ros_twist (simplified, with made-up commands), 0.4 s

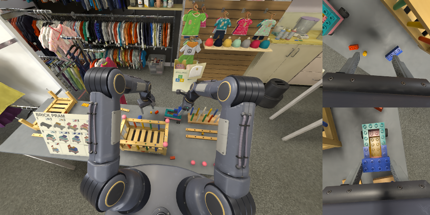R 557 -85 127, 4 30 -95, 99 -12 0, 63. L 537 156 121, 0 0 -100, -61 79 0, 75. Base. Camera 50 8 769, 62 6 -78, 10 -100 0

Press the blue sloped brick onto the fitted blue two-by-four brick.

right_twist: {linear: {x: 0.000, y: 0.001, z: 0.001}, angular: {x: 0.00, y: 0.00, z: 0.00}}
right_gripper: {position: 0.051}
left_twist: {linear: {x: -0.026, y: 0.107, z: -0.034}, angular: {x: 0.02, y: 0.01, z: 1.22}}
left_gripper: {position: 0.075}
cmd_vel: {linear: {x: 0.000, y: 0.000}, angular: {z: 0.000}}
